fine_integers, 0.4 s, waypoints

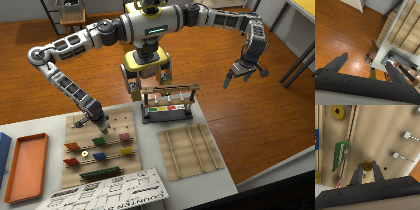R 340 -381 51, 0 0 -100, -93 -37 0, 27. L 444 278 253, 0 0 -100, 0 -100 0, 110. Base. Camera 824 -310 898, -51 24 -83, 39 92 3
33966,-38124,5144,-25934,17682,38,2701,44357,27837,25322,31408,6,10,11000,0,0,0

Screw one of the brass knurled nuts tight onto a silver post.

35084,-34903,7925,-29400,10978,53,0,44371,27836,25315,31408,6,9,11000,-1,1,4
